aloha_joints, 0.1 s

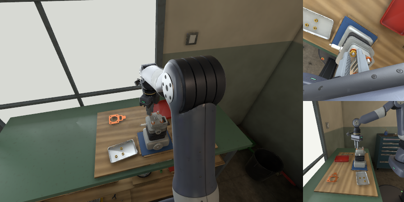R joints -2 31 78 0 71 134, 528 16 239, -1 -1 -100, 75 -67 0, 18. Torso joints 543. Base. Camera 23 133 757, 73 -18 -65, -24 -97 0
[-0.035, 0.548, 1.370, -0.005, 1.234, 2.337, 0.16, 0.543, 0.000, 0.000, 0.000]

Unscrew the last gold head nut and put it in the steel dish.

[-0.035, 0.545, 1.380, -0.006, 1.220, 2.618, 0.16, 0.543, 0.000, 0.000, 0.000]
